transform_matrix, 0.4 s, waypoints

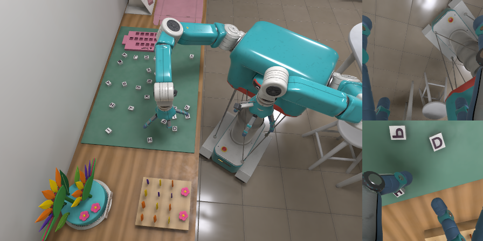R 548 -281 124, 0 0 -100, 56 83 0, 35, tips 0 -24 123, 96 0 109, 0 24 123, -96 0 109. L 418 34 271, 0 0 -100, 0 -100 0, 126, tips 0 73 123, 73 0 123, 0 -73 123, -73 0 123. Base. Camera 929 49 983, -42 -28 -86, -58 82 2
right matrix: -0.827 0.562 -0.001 0.548 0.562 0.827 -0.003 -0.281 -0.001 -0.003 -1.000 0.124; gripper: 0.035; thumb: 0.000 -0.024 0.123; index: 0.096 0.000 0.109; middle: 0.000 0.024 0.123; ring: -0.096 0.000 0.109
left matrix: 1.000 0.001 -0.002 0.418 0.001 -1.000 0.000 0.034 -0.002 0.000 -1.000 0.271; gripper: 0.126; thumb: 0.000 0.073 0.123; index: 0.073 0.000 0.123; middle: 0.000 -0.073 0.123; ring: -0.073 0.000 0.123
base: 0.000 0.000 0.000

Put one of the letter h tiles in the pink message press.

right matrix: -0.701 0.713 0.006 0.629 0.713 0.701 -0.004 -0.322 -0.007 0.002 -1.000 0.055; ring: -0.097 0.000 0.108
left matrix: 1.000 0.001 -0.003 0.417 0.001 -1.000 0.000 0.034 -0.003 0.000 -1.000 0.271
